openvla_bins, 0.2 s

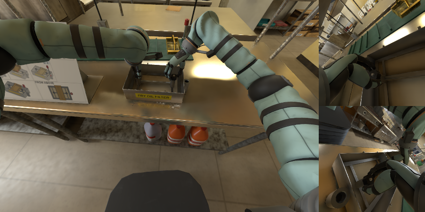R 68 -137 489, -2 56 83, -94 28 -21, 29, tips 13 18 105, 20 60 106, 6 61 105. L -102 -150 495, 0 56 83, 44 75 -50, 29, tips 13 -18 105, 20 -61 105, 6 -60 106. Base. Camera 1286, 1 -56 -83

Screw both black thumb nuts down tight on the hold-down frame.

128 128 128 130 124 121 32 128 130 128 128 125 128 128 126 128 128 128 128 128 124 121 68 128 126 128 128 129 128 128 131 128 128 128 128
